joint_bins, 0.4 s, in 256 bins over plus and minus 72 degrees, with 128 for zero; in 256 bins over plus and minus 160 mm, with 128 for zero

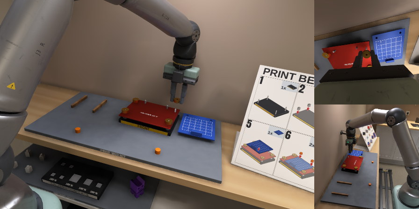R joints 22 28 -13 88 7 65 -28, 511 -287 949, 0 0 -100, -14 -99 0, 24. Torso joints 423. Camera -142 -354 1261, 87 18 -46, 25 -96 9

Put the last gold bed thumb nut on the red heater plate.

128 129 128 130 128 125 128 2 128
